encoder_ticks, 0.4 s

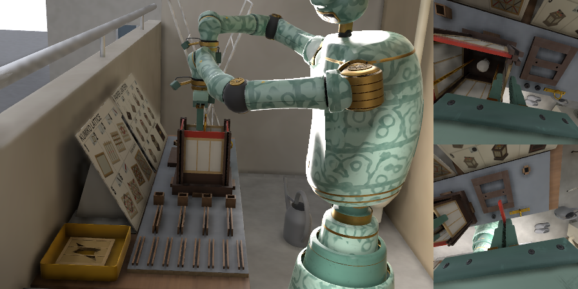R joints 125 57 -108 101 -112 111 3, 490 -317 1047, -1 -1 -100, 5 -100 1, 4. L joints 88 -10 -73 64 116 -126 -62, 499 -99 953, 0 0 -100, 5 -100 0, 16. Torso joints 287. Base. Camera 397 1537 1415, 3 -95 -31, -100 -4 4
3474,2694,815,3196,773,3316,2083,4,3046,1935,1215,2778,3363,610,1342,16,287,0,0,2048

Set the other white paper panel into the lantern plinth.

3474,2694,815,3196,773,3316,2083,0,3130,1937,1221,2777,3476,557,1390,16,287,0,0,2048
